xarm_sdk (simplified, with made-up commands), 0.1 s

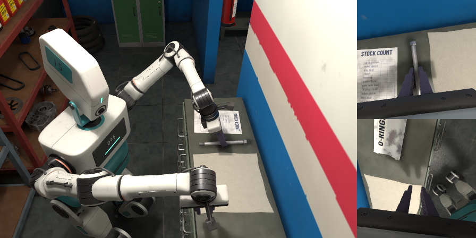R 579 -109 86, -2 26 -96, -89 -45 -10, 26. L 527 246 20, 34 18 -92, 47 -88 0, 15. Base. Camera 694 -540 914, -31 65 -70, 90 43 0
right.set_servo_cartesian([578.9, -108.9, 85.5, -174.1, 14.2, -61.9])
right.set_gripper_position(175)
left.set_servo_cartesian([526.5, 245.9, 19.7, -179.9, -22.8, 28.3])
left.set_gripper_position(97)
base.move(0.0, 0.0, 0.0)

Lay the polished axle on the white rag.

right.set_servo_cartesian([578.6, -109.1, 85.6, -174.0, 14.1, -61.9])
left.set_servo_cartesian([526.4, 246.1, 19.7, -179.9, -22.7, 28.2])
left.set_gripper_position(0)
